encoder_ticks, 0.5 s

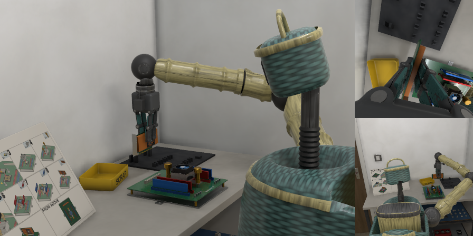R joints 123 53 74 89 -72 -101 -59, 771 -381 146, 1 -1 -100, -100 -6 -1, 15. Torso joints 404. Base. Camera -400 1155 642, 55 -81 -22, -83 -56 -3
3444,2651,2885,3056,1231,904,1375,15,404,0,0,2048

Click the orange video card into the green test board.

3453,2677,2900,3231,1267,931,1526,8,404,0,0,2048
